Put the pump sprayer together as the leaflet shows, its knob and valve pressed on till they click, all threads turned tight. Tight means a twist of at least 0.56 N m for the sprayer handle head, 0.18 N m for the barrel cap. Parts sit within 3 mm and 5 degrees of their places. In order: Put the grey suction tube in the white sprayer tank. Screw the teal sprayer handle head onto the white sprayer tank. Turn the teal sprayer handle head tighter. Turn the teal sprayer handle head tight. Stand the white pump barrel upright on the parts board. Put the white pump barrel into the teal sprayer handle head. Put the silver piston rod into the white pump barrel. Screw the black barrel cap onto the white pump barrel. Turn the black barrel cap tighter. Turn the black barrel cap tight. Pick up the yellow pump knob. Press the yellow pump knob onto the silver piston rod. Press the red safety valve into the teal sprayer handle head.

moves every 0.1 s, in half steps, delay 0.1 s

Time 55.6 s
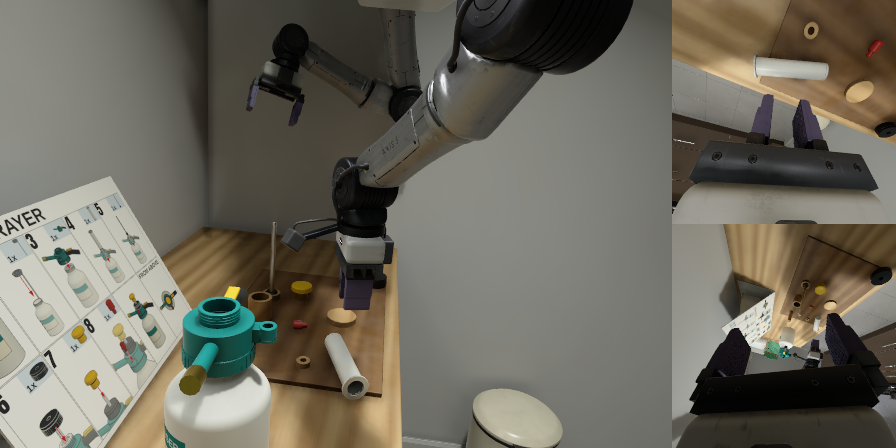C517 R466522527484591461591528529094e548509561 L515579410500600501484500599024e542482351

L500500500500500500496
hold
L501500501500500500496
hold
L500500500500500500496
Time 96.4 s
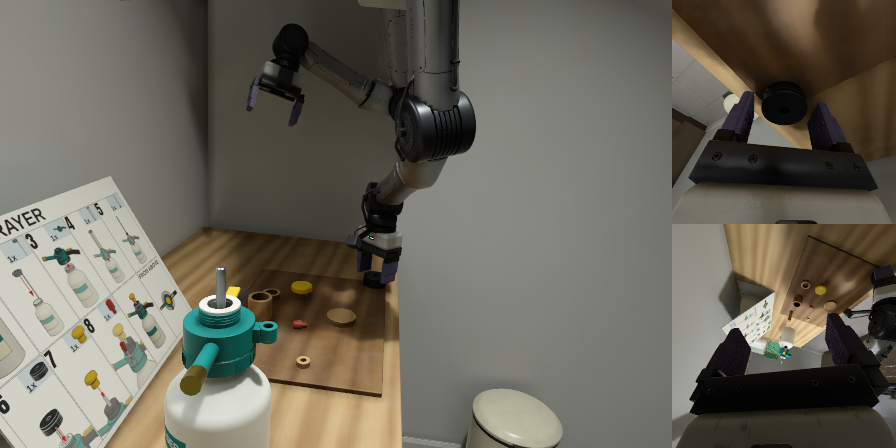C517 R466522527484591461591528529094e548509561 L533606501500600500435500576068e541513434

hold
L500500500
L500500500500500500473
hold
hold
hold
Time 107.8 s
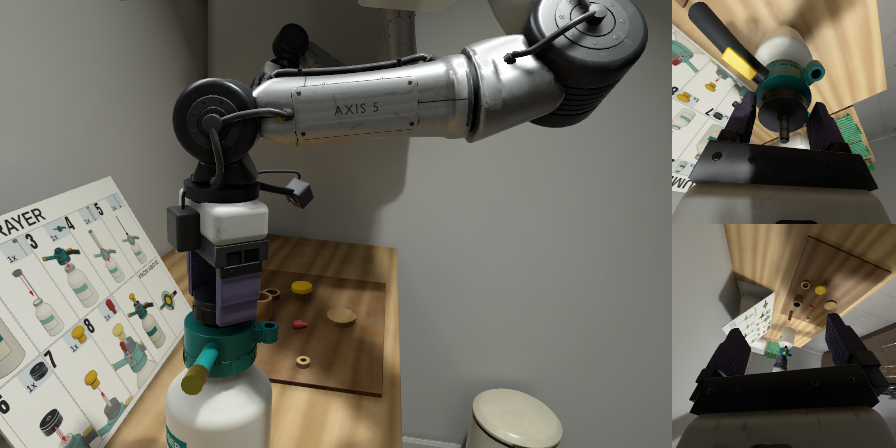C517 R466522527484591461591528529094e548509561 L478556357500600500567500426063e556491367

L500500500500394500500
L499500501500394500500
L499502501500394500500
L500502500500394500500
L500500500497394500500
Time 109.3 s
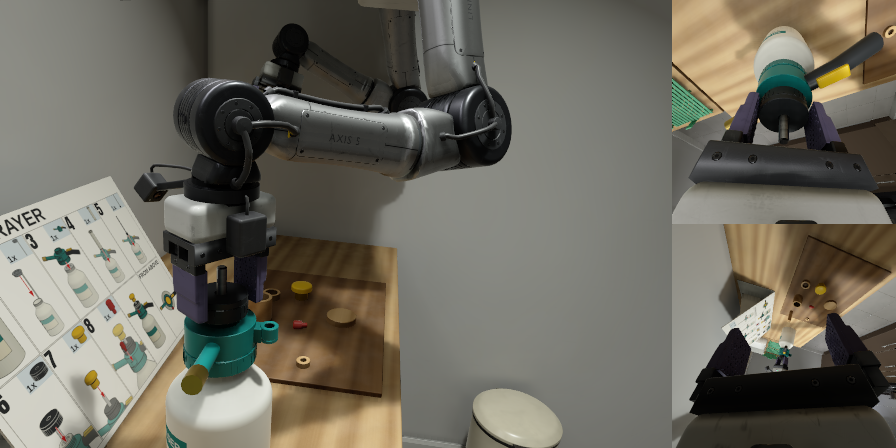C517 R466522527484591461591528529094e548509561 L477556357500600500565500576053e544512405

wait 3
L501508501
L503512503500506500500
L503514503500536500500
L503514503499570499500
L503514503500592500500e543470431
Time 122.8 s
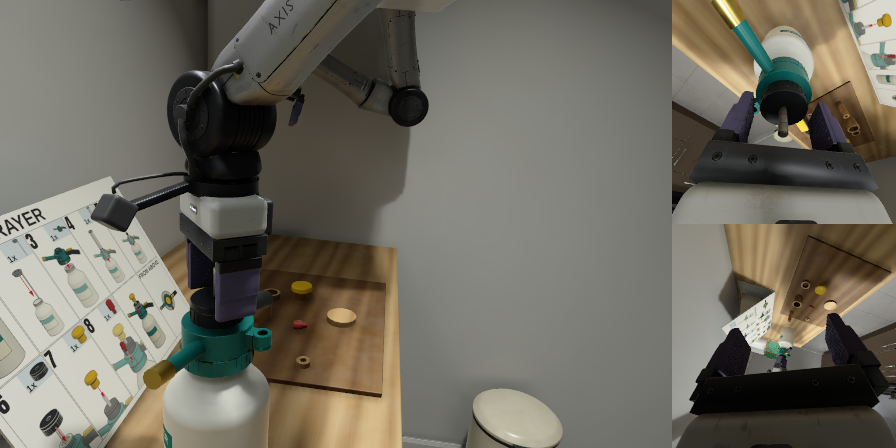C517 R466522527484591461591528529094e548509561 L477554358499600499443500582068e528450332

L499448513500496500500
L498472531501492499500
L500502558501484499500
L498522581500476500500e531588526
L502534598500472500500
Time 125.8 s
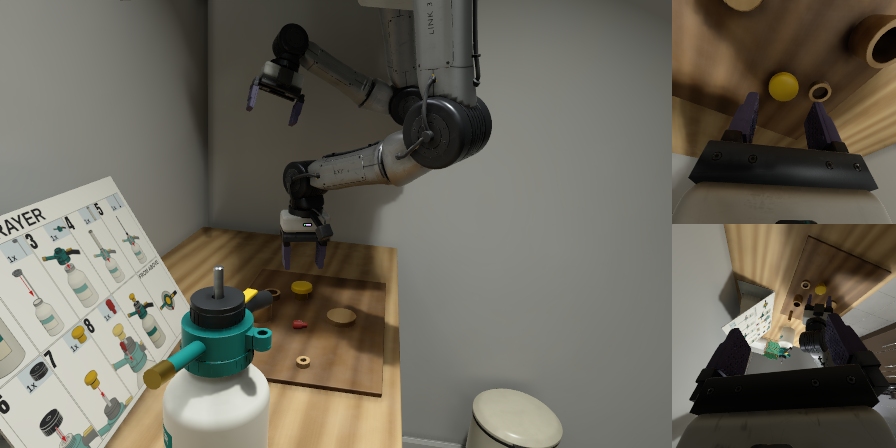C517 R466522527484591461591528529094e548509561 L492592476501600500403501476058e544513423

L501514499501500501500
L501532499
L501550499
L500558500
L500552500
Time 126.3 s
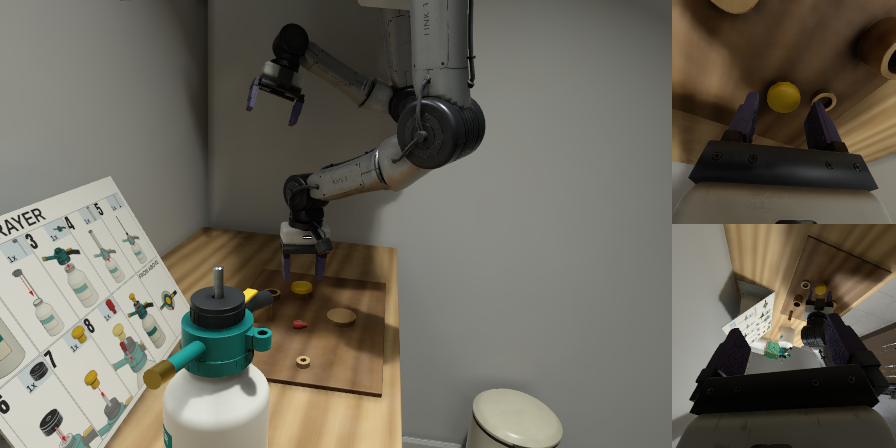C517 R466522527484591461591528529094e548509561 L492602476500600500403500476058e540514425

L500538500
L500520500
hold
hold
L503500500499500501472
hold
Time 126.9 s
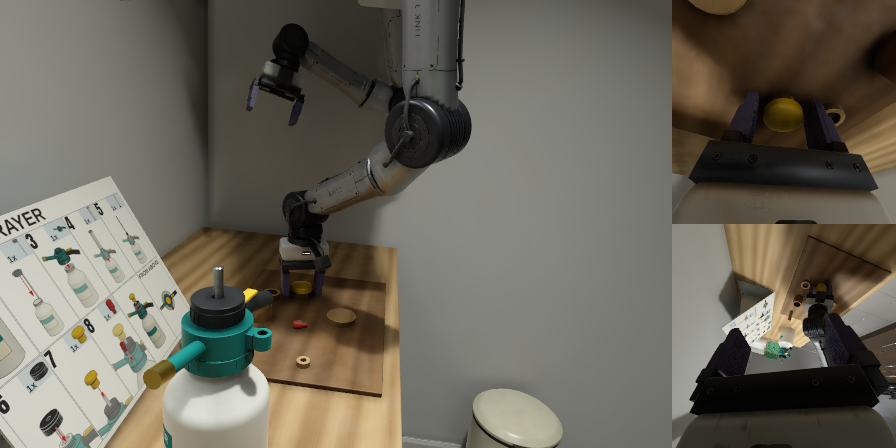C517 R466522527484591461591528529094e548509561 L492607476500600500403500476058e538514426

hold
hold
hold
hold
hold
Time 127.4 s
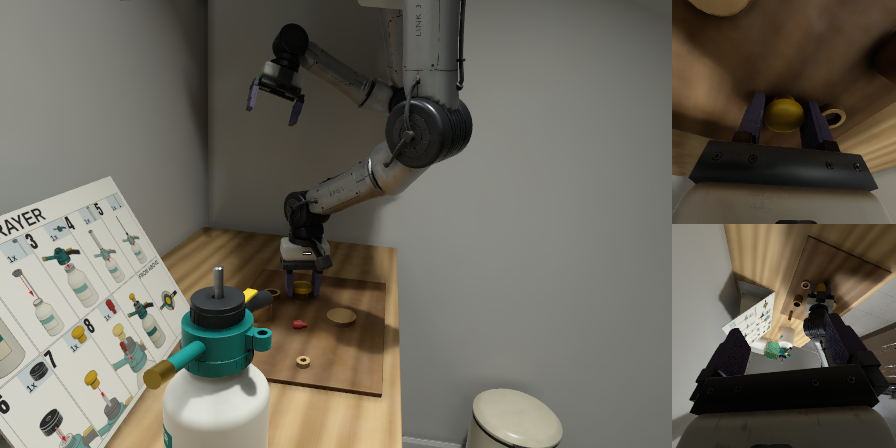C517 R466522527484591461591528529094e548509561 L492607476499600500403499476043e538514427

hold
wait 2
L500486500
L498472496500498500500
L496454477500490500500
L494442453500482500500
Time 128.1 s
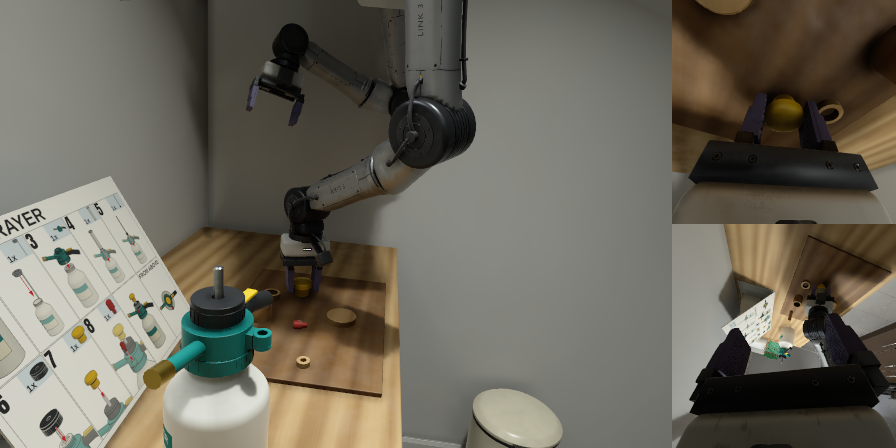C517 R466522527484591461591528529094e548509561 L492603475499600500403499475042e541514424

L494436431500474500500
L490436417500468500500
L487434411500464500500
L489436410500462500500
L489436410500464500500
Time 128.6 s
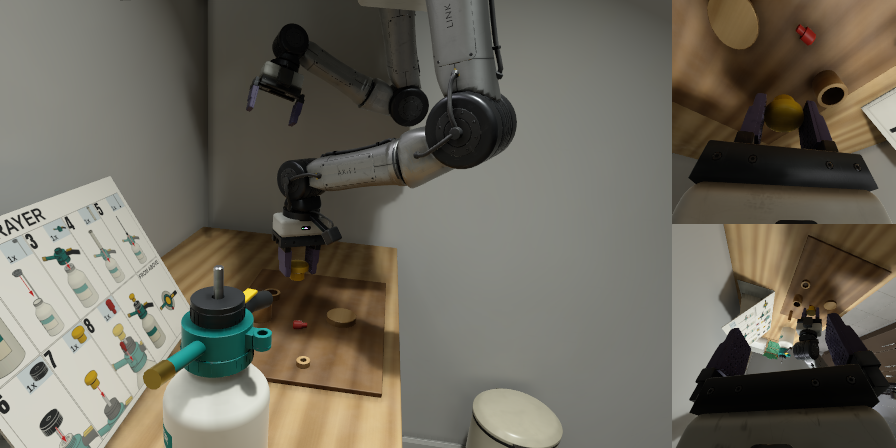C517 R466522527484591461591528529094e548509561 L489585455499600500414499450042e553510410

L489436410500464500500e539480465
L489436410500464500500
L490438408500462500500
L489440407499462499500
L489440407499464499500
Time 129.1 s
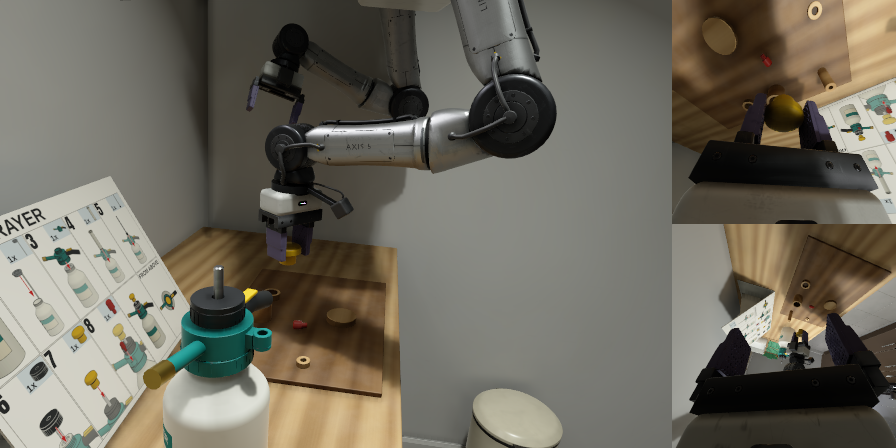C517 R466522527484591461591528529094e548509561 L487570434499600501432500426042e561506402

L487440408500464500500
L489442407500464500500
L489442407500464500500
L489442407500464500500e505492483
L489444407500464500500
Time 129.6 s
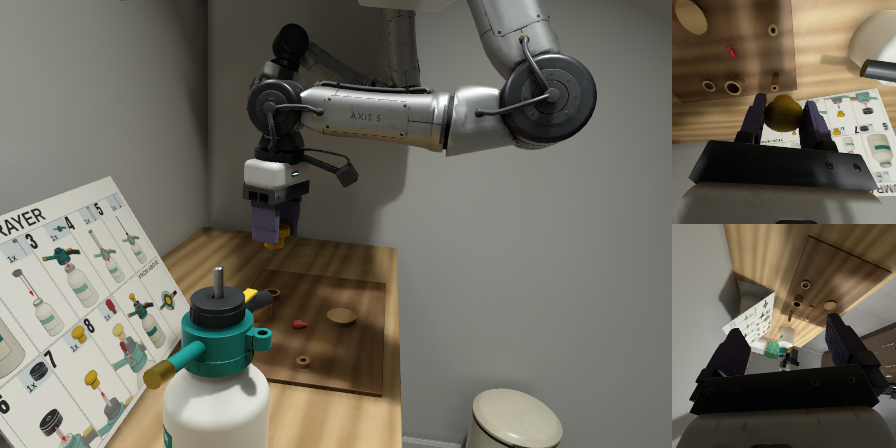C517 R466522527484591461591528529094e548509561 L484552407499600501464500407042e565501393

L489446407499464499500
L487452403499464499500
L487458400500464500500
L488466396500464500500
L488474396497464500500
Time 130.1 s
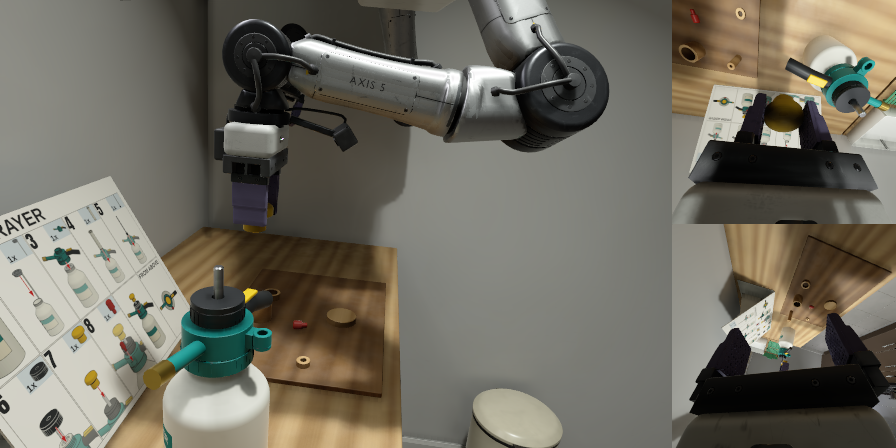C517 R466522527484591461591528529094e548509561 L480539381499600501497501400042e561500387

L487482400497466500500
L487490411500470500500e470506483
L491496437500478500500
L495498462500486500500
L498500482
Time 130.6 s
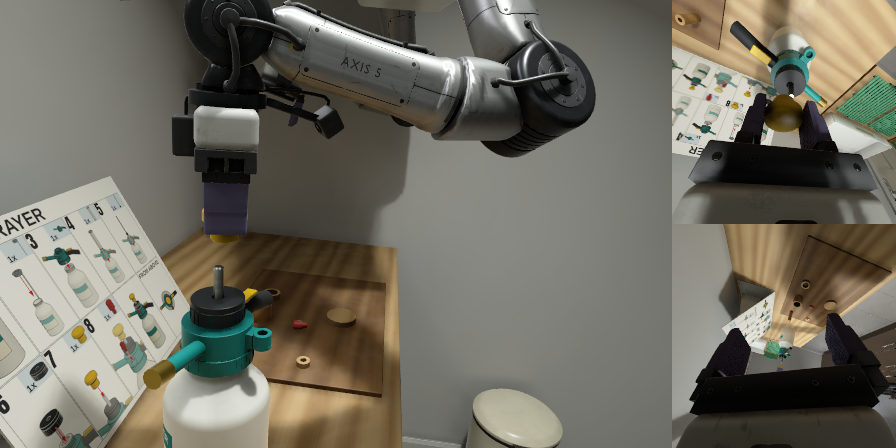C517 R466522527484591461591528529094e548509561 L478536359499600500523500403042e555501382

hold
hold
hold
L500508500499500499500
L500518500
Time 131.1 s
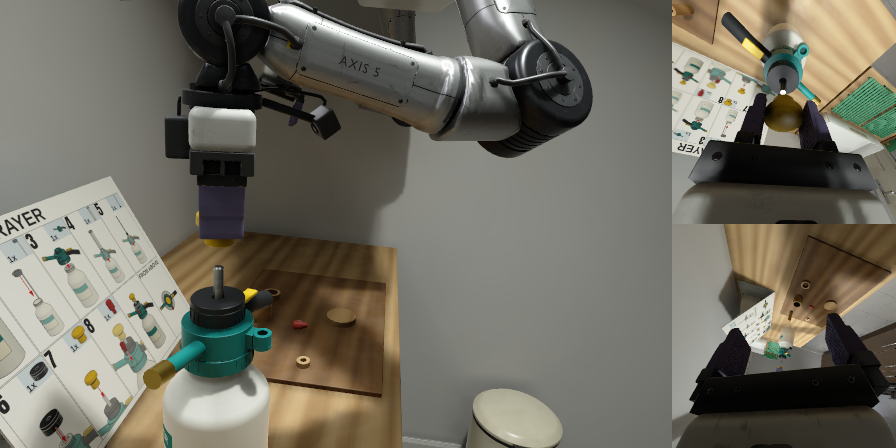C517 R466522527484591461591528529094e548509561 L477537357500600500524500403042e555501382

L499526501497500500500
L499530501
L499526501
L500518500
hold
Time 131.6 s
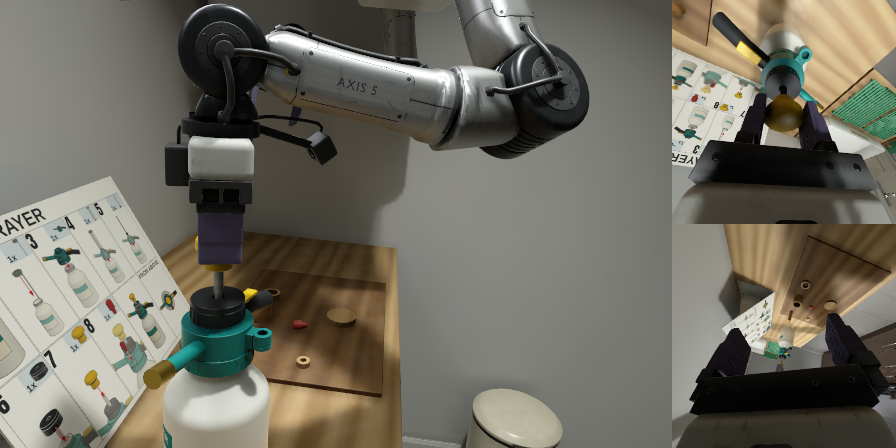C517 R466522527484591461591528529094e548509561 L477543357500600499524499403042e555502384

hold
hold
L499510501
L499520501
L500524500
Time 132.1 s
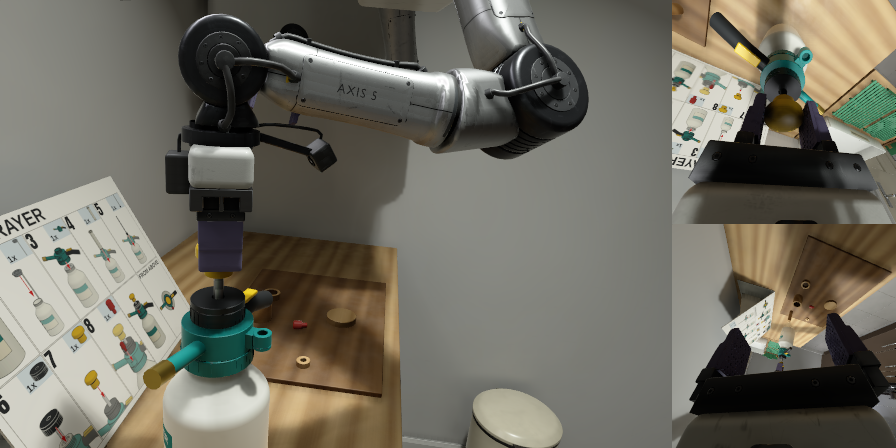C517 R466522527484591461591528529094e548509561 L477545357500600499524499403042e555502384

L500522500
L501520501
hold
hold
L503504503
L503490503
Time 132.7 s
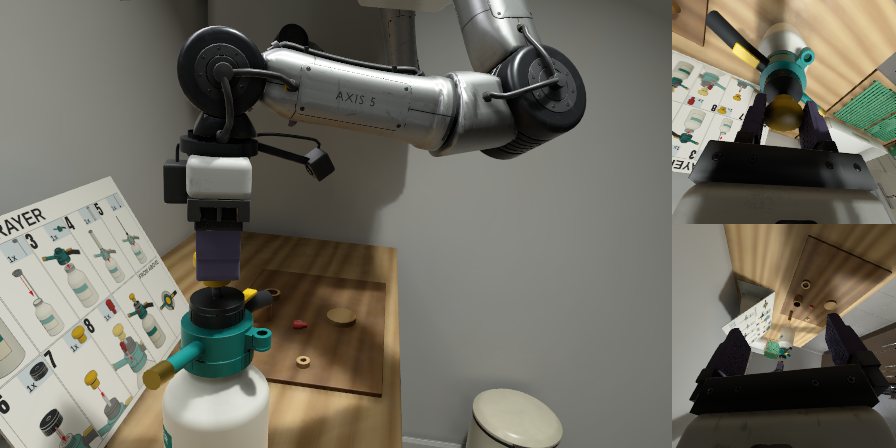C517 R466522527484591461591528529094e548509561 L477546357499600499524499403042e555502385

L501468501
L501450499
L501452499
L500464500
L500480500
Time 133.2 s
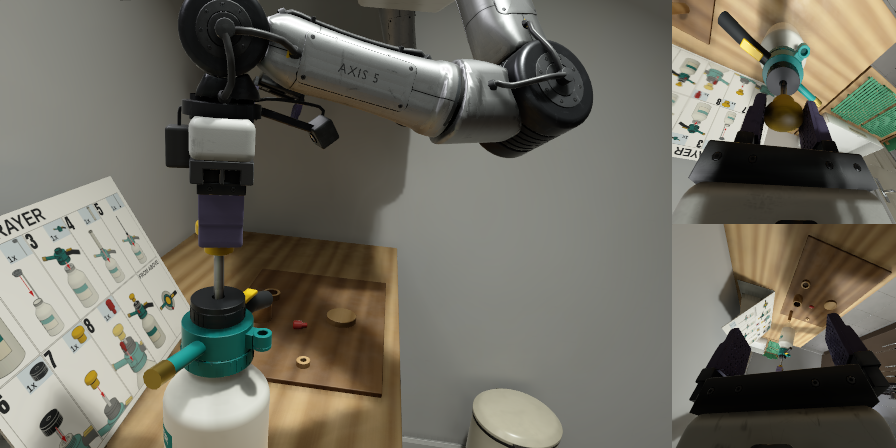C517 R466522527484591461591528529094e548509561 L477537357499600499524499403042e555501382

hold
hold
hold
L500510500
L500522500
L500536500
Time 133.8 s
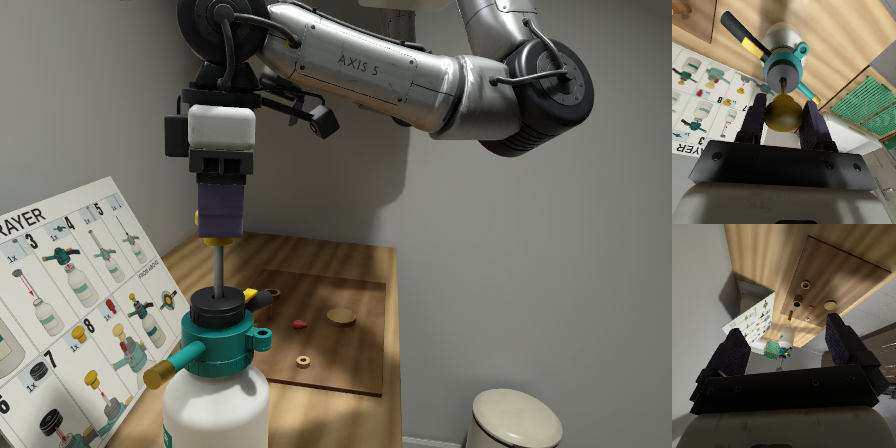C517 R466522527484591461591528529094e548509561 L477537357500600499524499403042e555501382

L500542500
L500538500
L500528500
L500514500
L500504500500500500516
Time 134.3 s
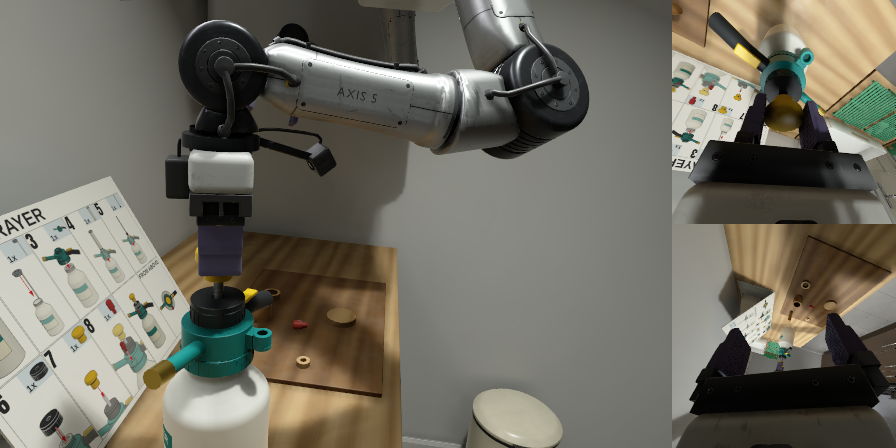C517 R466522527484591461591528529094e548509561 L477546357500600499524499403042e555502384

hold
hold
hold
hold
hold
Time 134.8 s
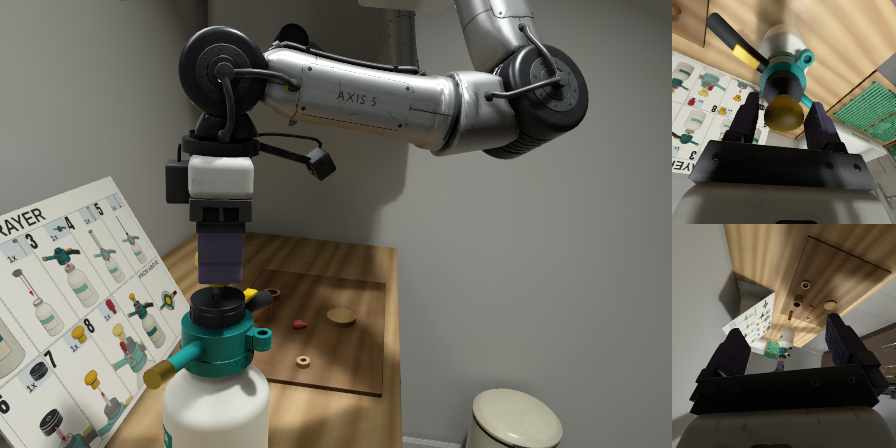C517 R466522527484591461591528529094e548509561 L477546357500600499524499403058e555502384

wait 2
L500486500
L499472501500500500470
L496466504500504500500
L489468512500512500500
L479480522501522499500e486500489
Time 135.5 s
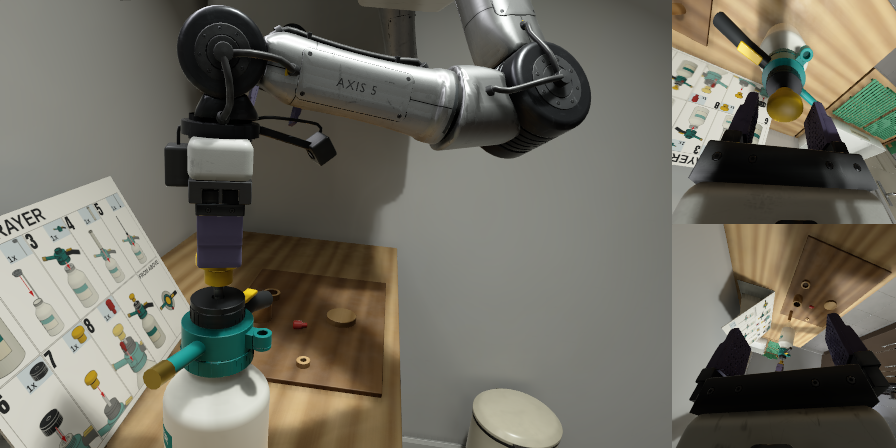C517 R466522527484591461591528529094e548509561 L477541358500600499522499402058e555501382

L470492532501530499500
L466500539500536500500
L464500541500540500500
L463500539500540500500
L462500541500540500500
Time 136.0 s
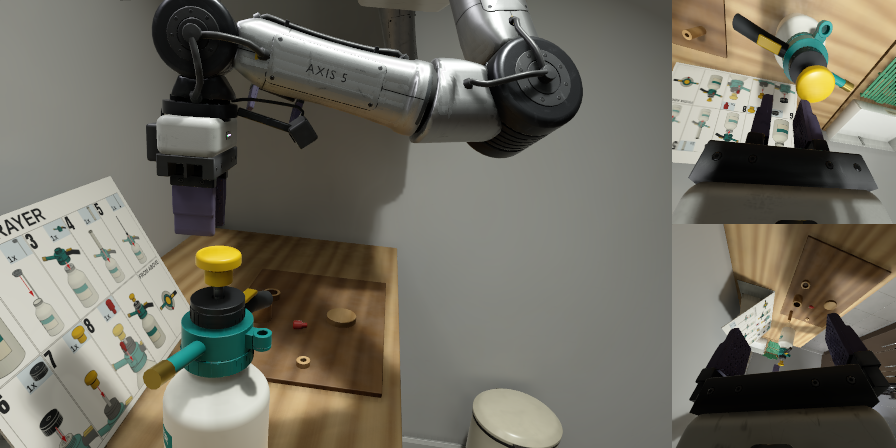C517 R466522527484591461591528529094e548509561 L469539366500600499495499400028e550501379

L463500542500540500500
L464500541501540499500
L467500541503538500500
L471502539501538501500
L480506539500540500500
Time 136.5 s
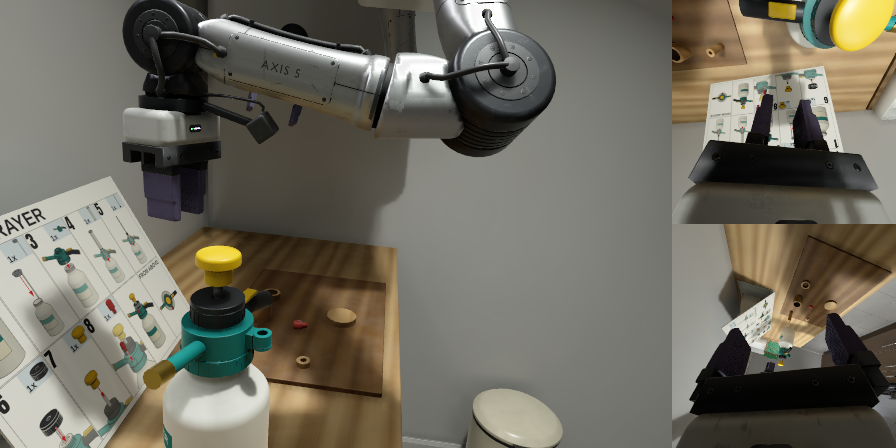C517 R466522527484591461591528529094e548509561 L459539378500600499456499410028e540500373

L486508539500540500500
L493508540500540500500
L498510540501540501500e493498496
L508512538503538500500
L514514538501538499500
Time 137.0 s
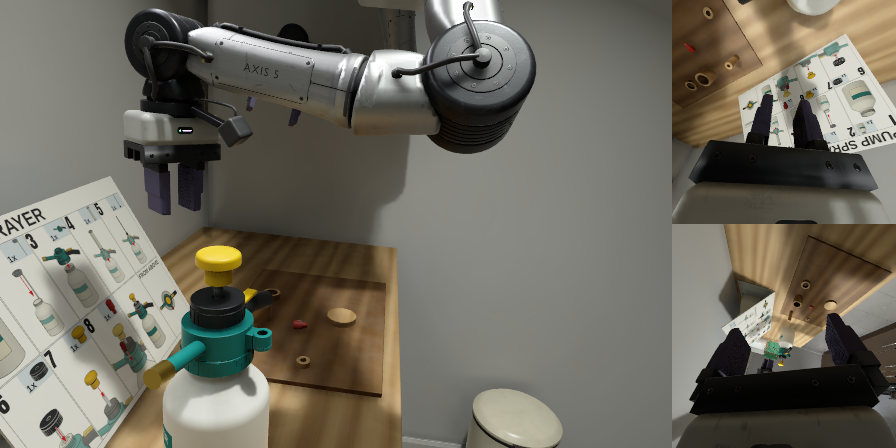C517 R466522527484591461591528529094e548509561 L456541389499600500426499433028e536499370

L521516536500538500500
L527518536500540500500
L534520537500540500500
L535520536500540500500
L536522537500538500500
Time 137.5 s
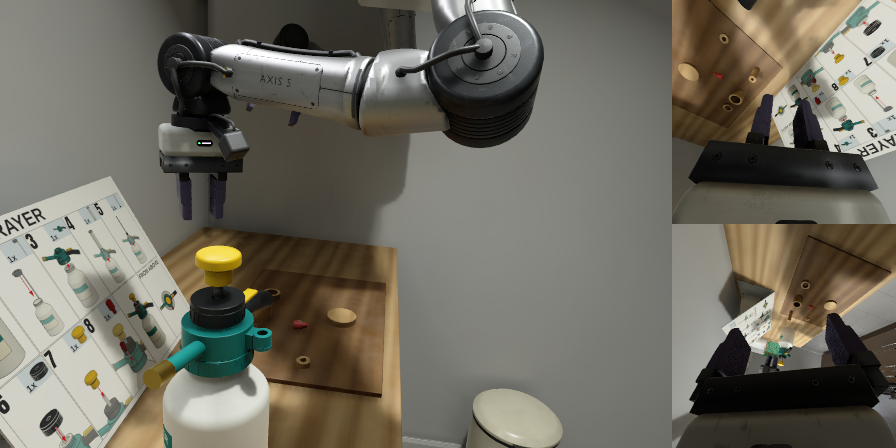C517 R466522527484591461591528529094e548509561 L463546399500600499407499464028e539497367

L535522536501538499500
L536520537501540499500e513494495
L535520536500540500500
L536520537500540500500
L535520536501540501500
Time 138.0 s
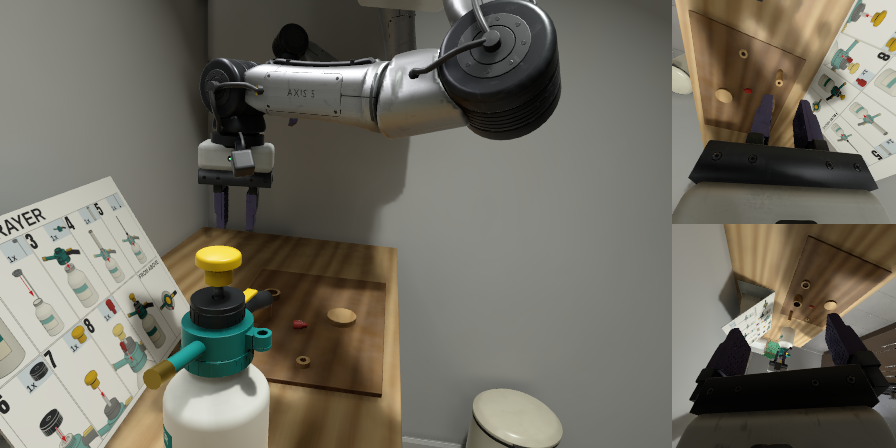C517 R466522527484591461591528529094e548509561 L473552409500600499400500500028e542495366

L535522536500538500500
L534524534501538499500
L529526536501540499500
L525528535500540500500
L522530535500538500500
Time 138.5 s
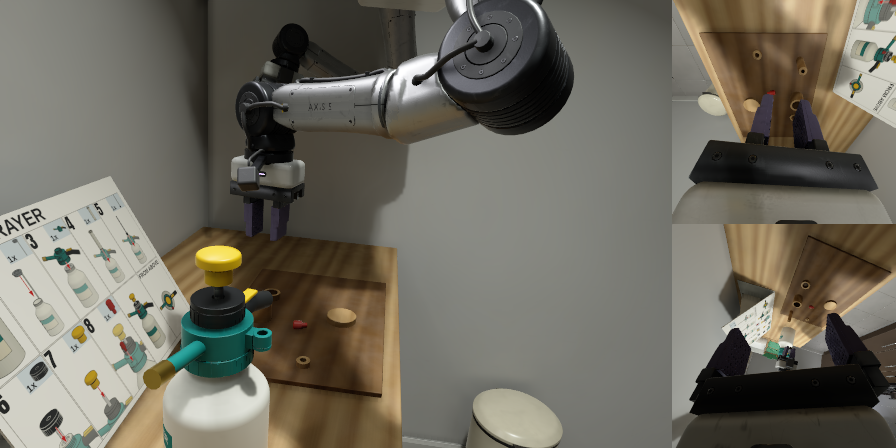C517 R466522527484591461591528529094e548509561 L482558418500600500407500537028e541495365

L522532535500538500500e493512513
L518534533500540500500e492514514
L515536533500540500500e486514515
L509538531500540500500e482514516
L508542532501538499500
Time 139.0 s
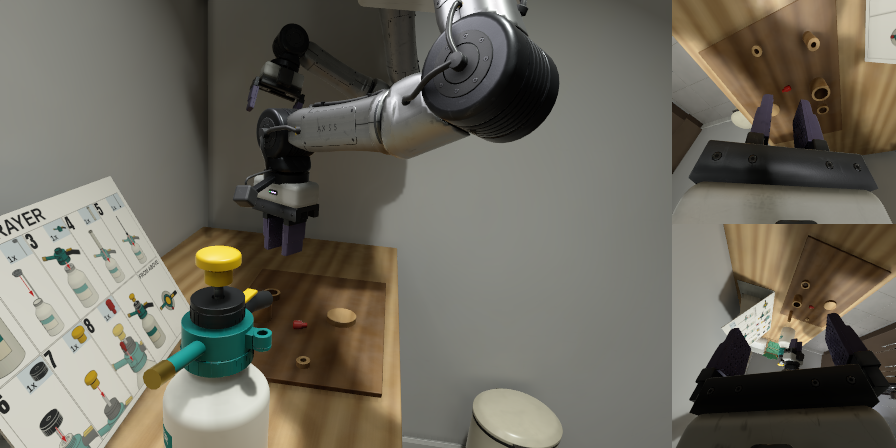C517 R466522527484591461591528529094e548509561 L486567426500600499424500565028e539497368

L507544534501538499500
L505544532501540501500
L505544530500540500500
L505544530500540500500
L502544532500538500500
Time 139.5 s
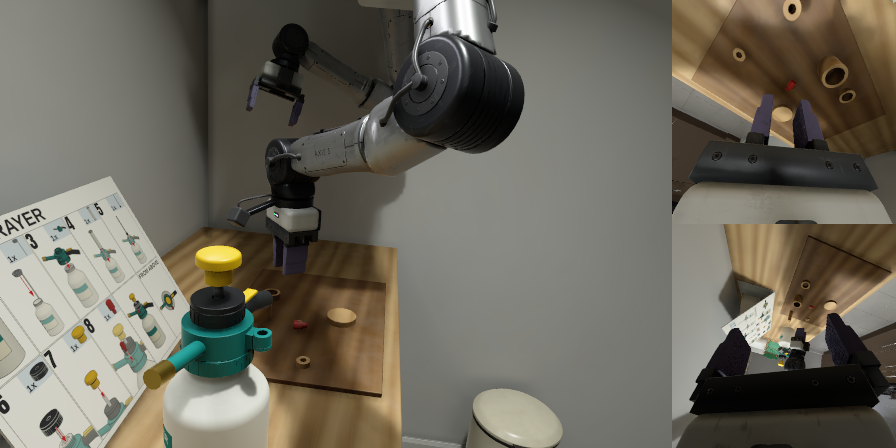C517 R466522527484591461591528529094e548509561 L488580436501600500456501590028e531503375

L504546531500538500500
L504554528500534500500
L504562523500530500500
L503554514500518500500
L500538506501508501500
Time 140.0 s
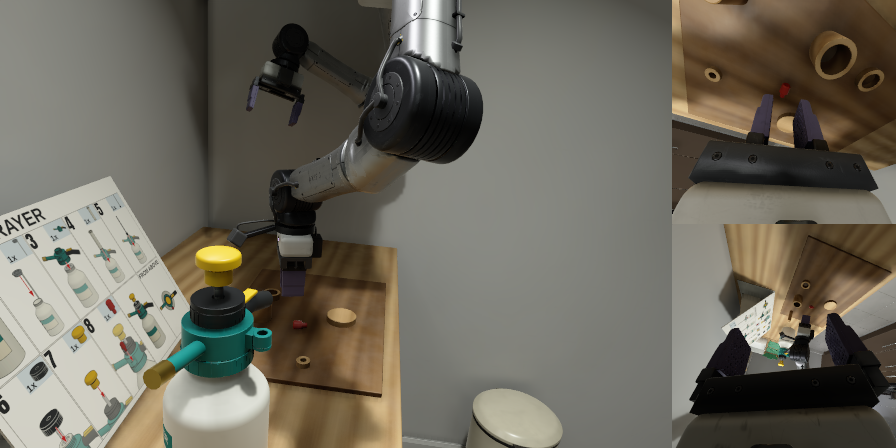C517 R466522527484591461591528529094e548509561 L489594443500600499486501599028e525507383

L501520501
hold
hold
hold
L499508499501504499500
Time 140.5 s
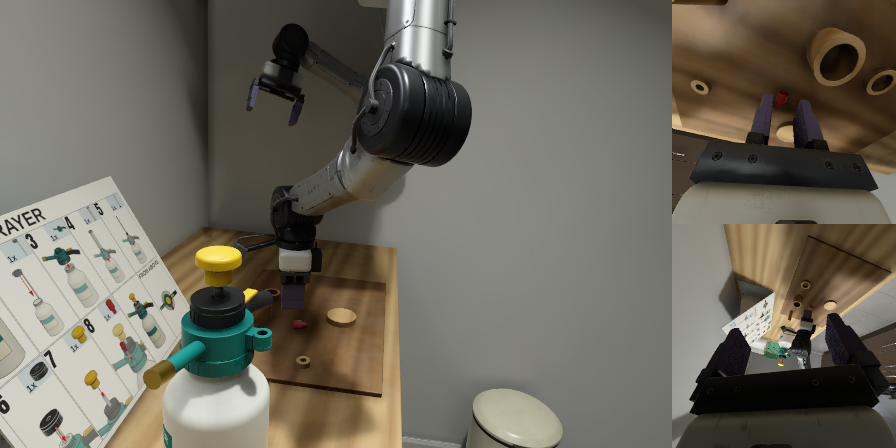C517 R466522527484591461591528529094e548509561 L489598443500600500488500599028e524508384

L499520499501508499500
L497538500500510500500
L500552503500510500500
L500548503
L500534500
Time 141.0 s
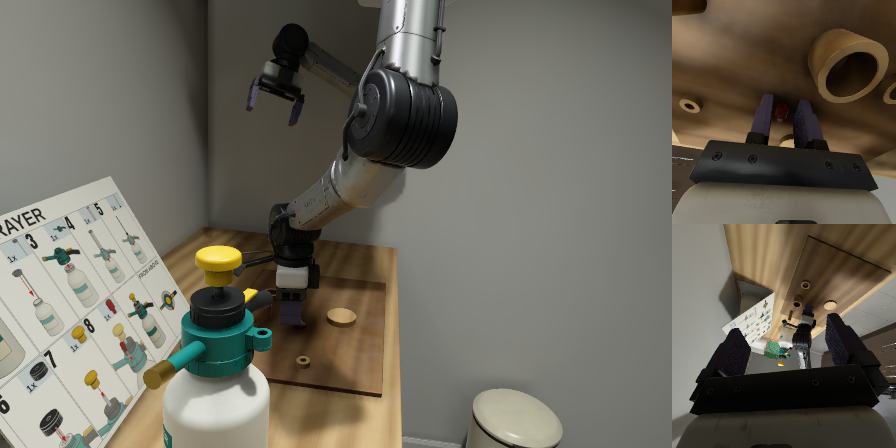C517 R466522527484591461591528529094e548509561 L489608443501600500495500600028e521510389

hold
L501504499
L500500500
L500500500500500500472
hold
hold
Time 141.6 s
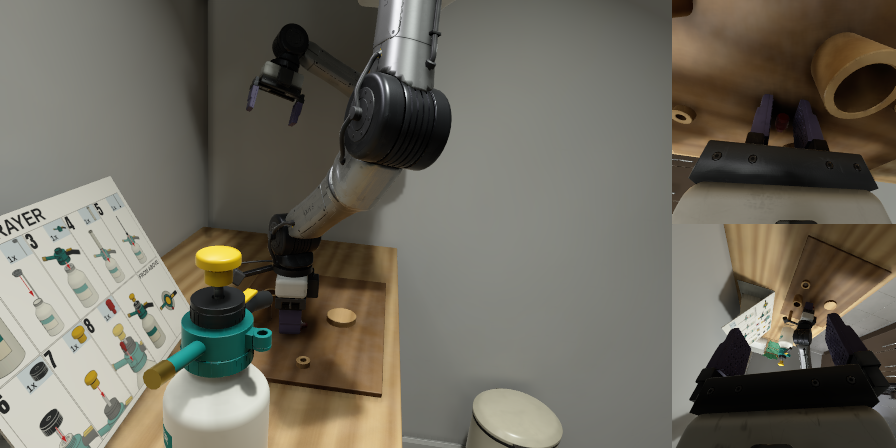C517 R466522527484591461591528529094e548509561 L489610443500600500495500600028e521510390

hold
hold
hold
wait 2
L500488500e508498497
L500474497e514494485
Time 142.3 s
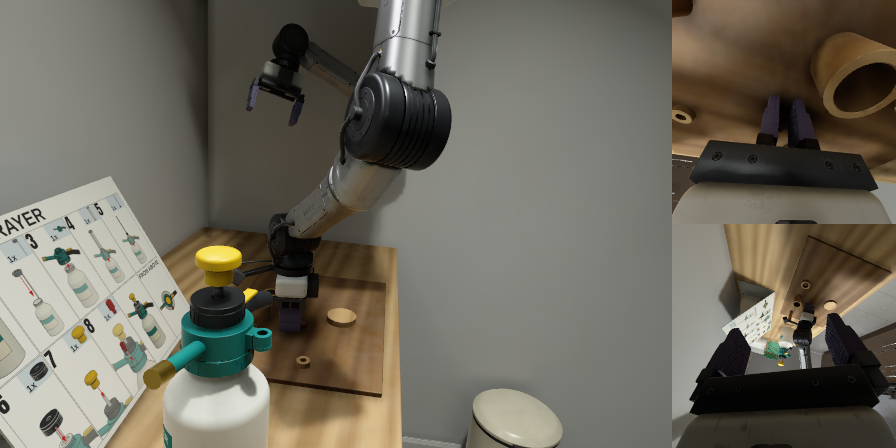C517 R466522527484591461591528529094e548509561 L489610443500600500495500600015e521510390

L501458487499502507500
L502448472499504516500
L507448452499504524500
L508454436499506530500
L508454430500508535500
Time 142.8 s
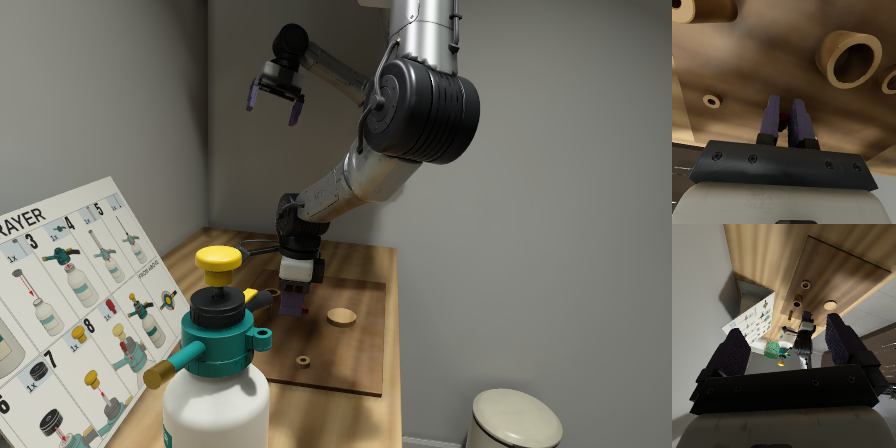C517 R466522527484591461591528529094e548509561 L490599438490600500497500600015e527506380

L508454430500508538500
L509454429501508537500
L509452429503508538500
L509452429503506538500
L511452430503506538500
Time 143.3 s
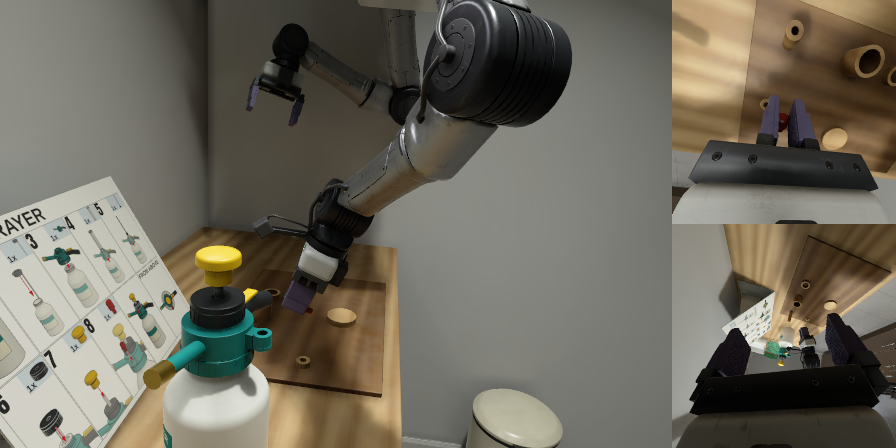C517 R466522527484591460591528529094e548509561 L492585417455589503505499600015e543489359

L509452429503508538500
L511452428503508538500
L512454429504508537500
L512454429504508537500
L511452428504508537500
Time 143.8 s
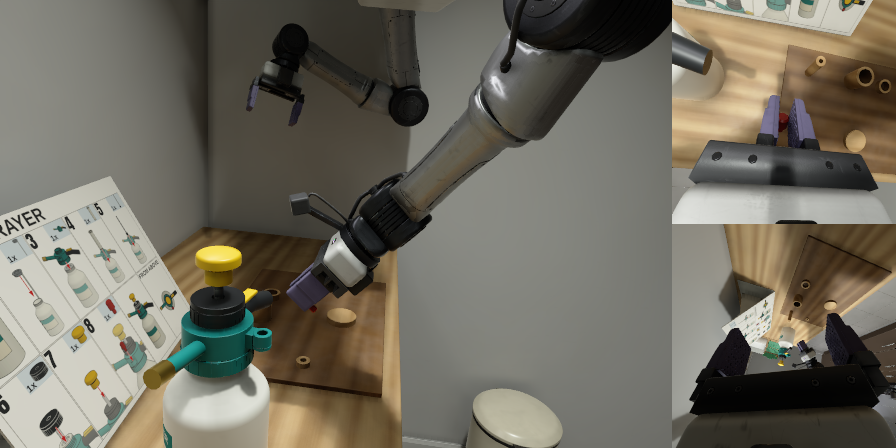C517 R466522527484591461591528529094e548509561 L495572398429569509512499599015e554474350

L512452426505508538500
L513454427505508538500
L513454427507506537500
L511454430507506537500
L506456432508508538500
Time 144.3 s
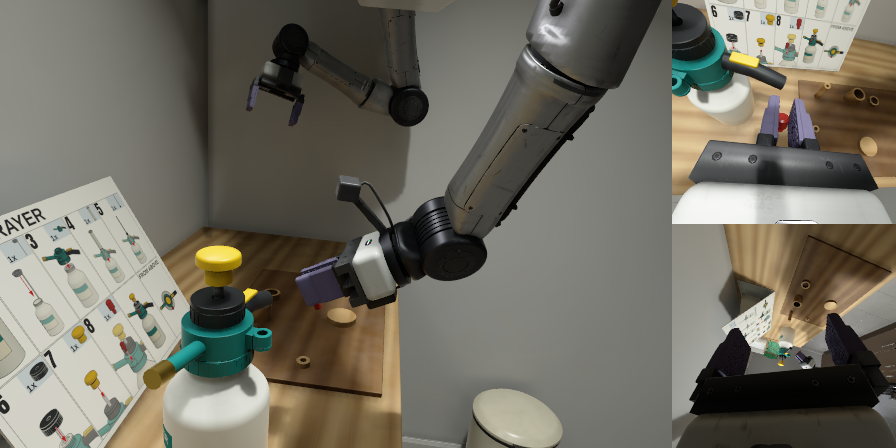C517 R466522527484591461591528529094e548509561 L498561381412544517519499598015e553465344

L498462438510508536500
L486468445510508536500
L472476457507506534500
L465486470508506529500
L470494483506504520500
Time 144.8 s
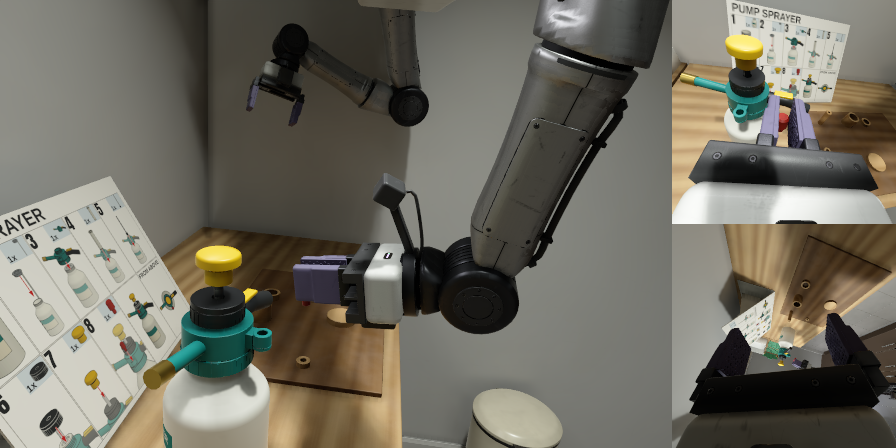C517 R466522527484591461591528529094e548509561 L494551365404509526527499596015e549467343

L478498491503502514500
L489498495
L496500499
hold
hold
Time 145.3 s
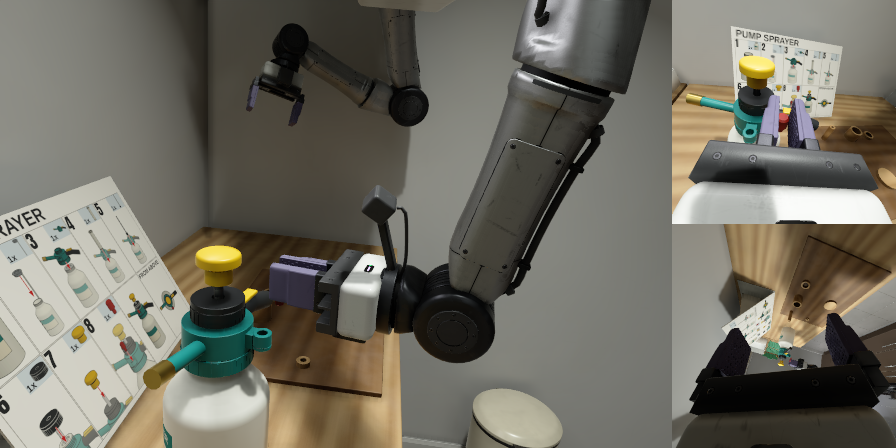C517 R466522527484591461591528529094e548509561 L490550363404500528528499596015e548469344

L497502492
L492502479
L488502466
L486502459
L488506466
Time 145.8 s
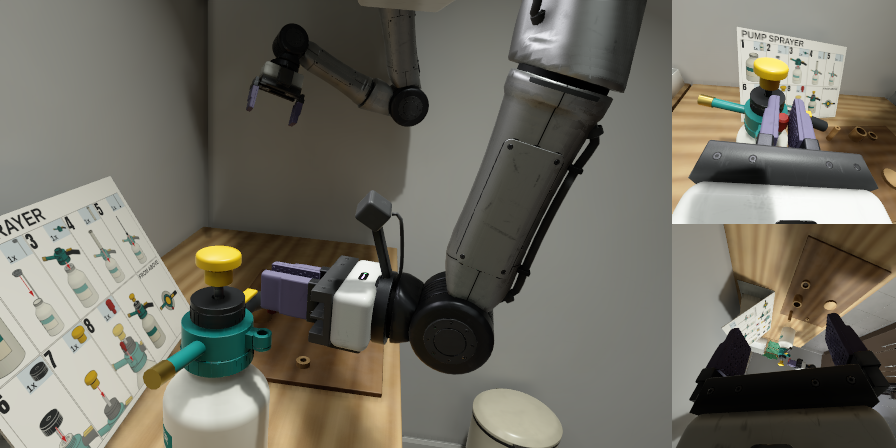C517 R466522527484591461591528529094e548509561 L488550357404500528528499596015e546470344

L492510479
L497510492
hold
hold
hold
L500502497499500501500
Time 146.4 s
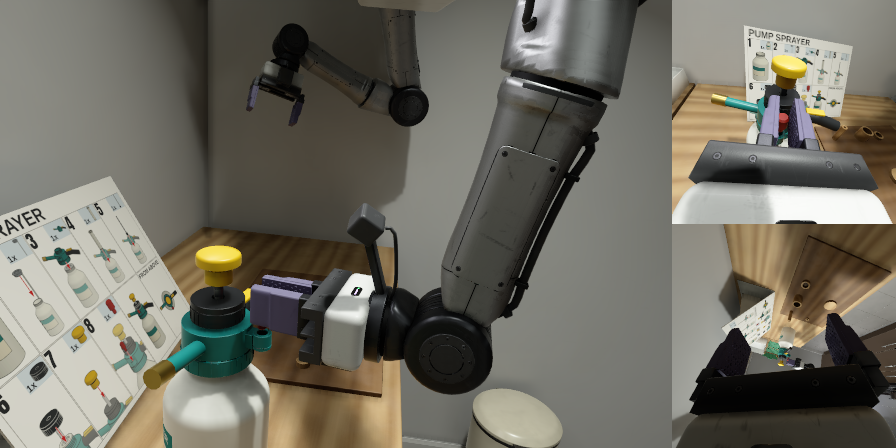C517 R466522527484591461591528529094e548509561 L487552354404501528528499596015e545471345

L500506497
L500510500500500503500
L500510500
hold
hold
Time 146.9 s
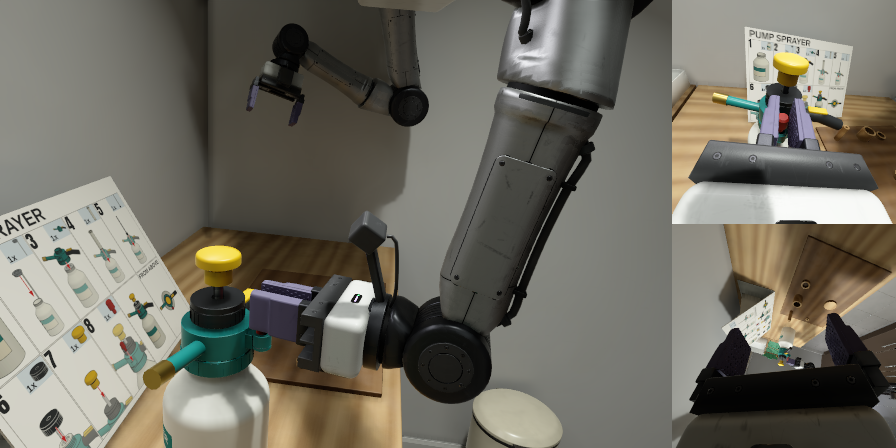C517 R466522527484591461591528529094e548509561 L487553354404498528528500596015e545474346

L500498503
L500492503
L500490500
hold
hold
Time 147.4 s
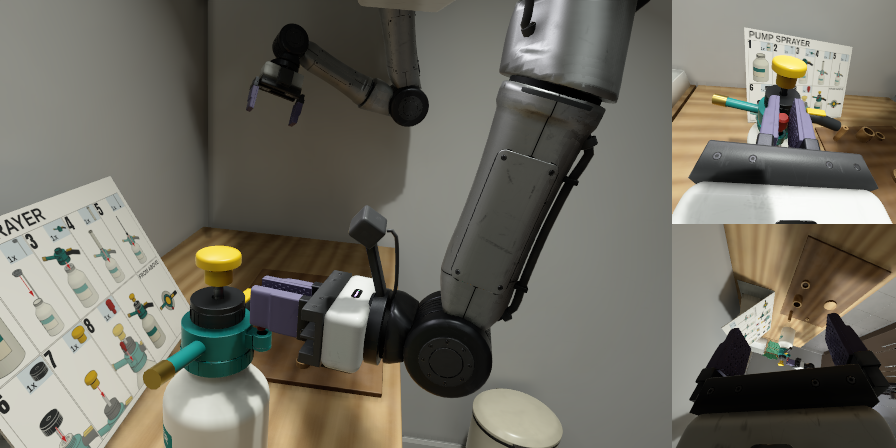C517 R466522527484591461591528529094e548509561 L487552354404499528528500596015e545472345

hold
L500504500
L500508500500500497500
L501512501
L500512500
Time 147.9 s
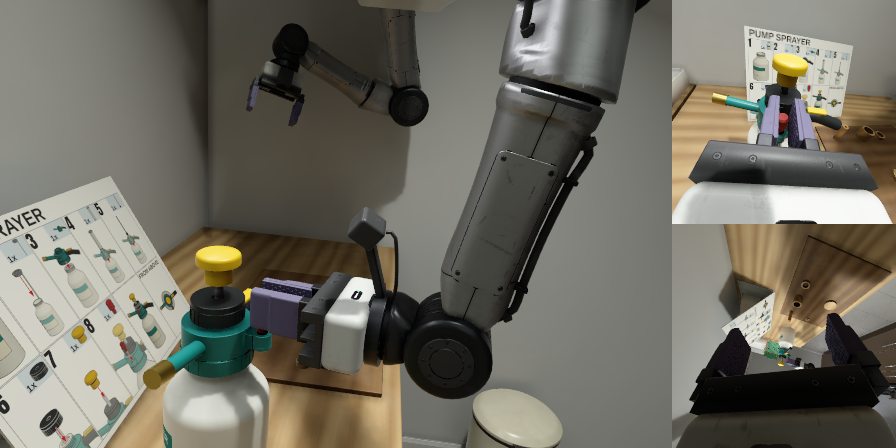C517 R466522527484591461591528529094e548509561 L487553354404500528528500596015e545473346

hold
hold
hold
L499506501
L499508501
L499512501
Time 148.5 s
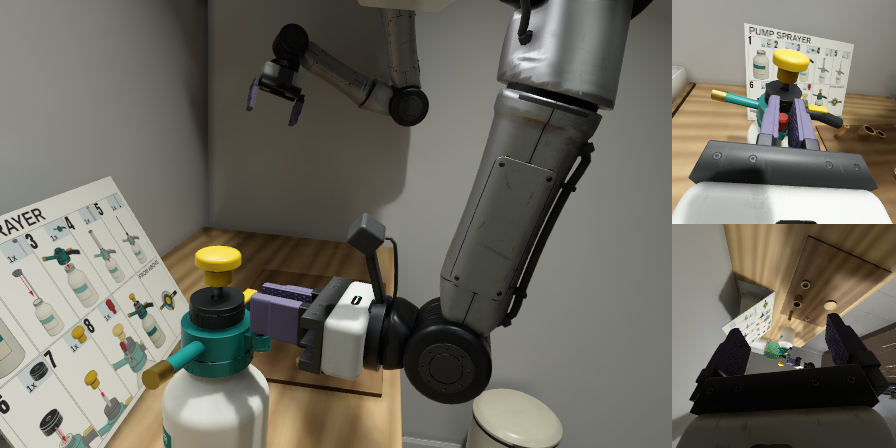C517 R466522527484591461591528529094e548509561 L487554354404500528528500596015e545474347

L499514501
L499516501
L499514501
hold
hold
